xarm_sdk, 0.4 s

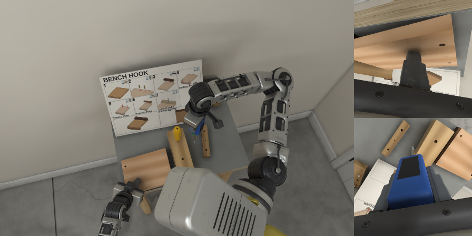R 329 -266 290, 1 -1 -100, -3 100 -1, 42. L 435 -12 41, 20 -70 -69, 96 27 1, 0. Base. Camera 120 143 1253, 26 -36 -90, -81 -58 0
right.set_servo_cartesian([328.8, -265.7, 289.8, -179.4, 0.6, -178.2])
right.set_gripper_position(323)
left.set_servo_cartesian([435.3, -12.5, 40.6, 179.6, 46.6, 105.3])
left.set_gripper_position(0)
base.move(0.0, 0.0, 0.0)

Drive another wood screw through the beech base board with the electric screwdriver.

right.set_servo_cartesian([337.9, -169.7, 288.8, -177.0, -1.8, -182.5])
right.set_gripper_position(247)
left.set_servo_cartesian([433.8, -12.3, 33.9, 180.0, 45.8, 105.5])
left.set_gripper_position(2)
base.move(-0.3, 0.0, 0.0)
